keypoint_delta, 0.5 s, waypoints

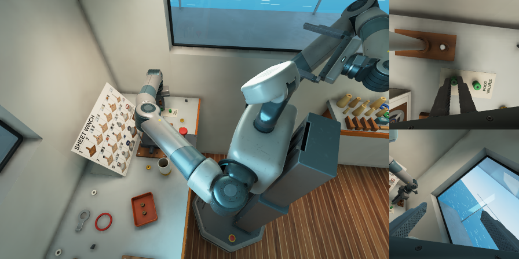R 344 377 608, -71 8 70, 48 -67 57, 128. L -216 932 812, 0 100 0, 99 0 16, 16. Base. Camera 1783, 0 82 57, 100 0 0

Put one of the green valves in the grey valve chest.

R500499500499500498500503501 L499430441486500495518500501 B500501500
